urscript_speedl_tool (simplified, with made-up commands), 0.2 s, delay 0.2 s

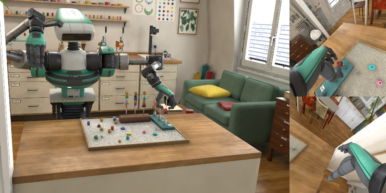R -437 206 1275, 0 100 0, 30 0 -95, 96, tips 15 -12 123, 21 106 124, 4 106 125, -13 107 122, -28 104 102. L 132 451 1493, -2 99 -17, -99 0 11, 12, tips 18 -27 106, 17 -66 107, 7 -43 72, -10 -40 61, -21 -40 55. Base. Camera 563, 1 25 97, 100 -5 0

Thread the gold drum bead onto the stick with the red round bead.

right: speedl(in_tool([0.000, 0.000, 0.000, 0.00, 0.00, 0.00]), a=5)
right: rq_move(0)
right: set_thumb([0.000, 0.000, 0.000])
right: set_index([0.000, 0.000, 0.000])
right: set_middle([0.000, 0.000, 0.000])
right: set_ring([0.000, 0.000, 0.000])
right: set_little([0.000, 0.000, 0.000])
left: speedl(in_tool([0.081, 0.047, -0.129, -0.01, -0.04, 0.08]), a=5)
left: rq_move(223)
left: set_thumb([0.000, -0.005, 0.000])
left: set_index([0.001, 0.005, 0.000])
left: set_middle([0.000, 0.000, 0.000])
left: set_ring([0.000, -0.004, 0.007])
left: set_little([-0.002, -0.004, 0.009])
set_base([0.000, 0.000, 0.00])
